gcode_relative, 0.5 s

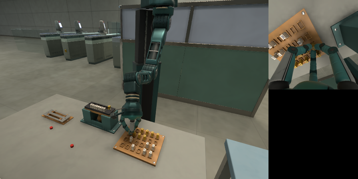R 477 -344 40, -5 -5 -100, -97 24 3, 9, tips 0 -13 153, 11 6 153, -11 6 152. Base. Camera 938 -493 486, -85 30 -43, 33 94 2

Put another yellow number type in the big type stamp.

G91 G1 X-16.5 Y-11.1 Z60.0 A0.4 B-0.1 C-0.5 S0.0
